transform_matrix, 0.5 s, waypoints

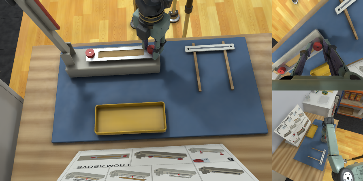R 673 -178 906, 0 0 -100, 71 70 0, 34. Camera 1113 -260 1580, -42 2 -91, 16 98 -6
matrix: -0.702 0.712 0.002 0.673 0.712 0.702 -0.001 -0.178 -0.003 0.001 -1.000 0.906; gripper: 0.034

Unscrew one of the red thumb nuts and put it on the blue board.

matrix: -0.700 0.714 0.003 0.673 0.714 0.700 -0.001 -0.178 -0.003 0.002 -1.000 0.906; gripper: 0.020
